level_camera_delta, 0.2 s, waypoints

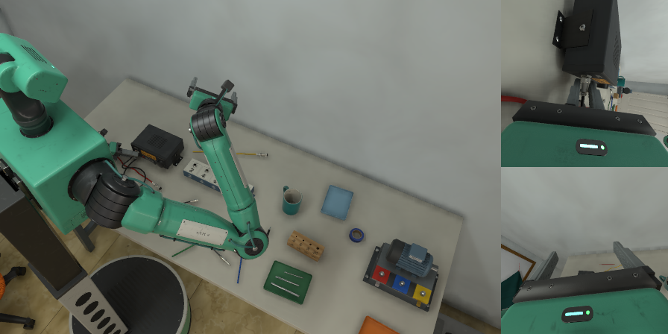R -88 871 916, 1 31 95, 93 34 -12, 110. L -496 1541 1187, 88 45 14, 47 -85 -25, 17. Base. Camera 2388, 2 81 59, 100 -2 0

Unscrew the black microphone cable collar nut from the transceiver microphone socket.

R499500500500500500500 L500500500500500500493
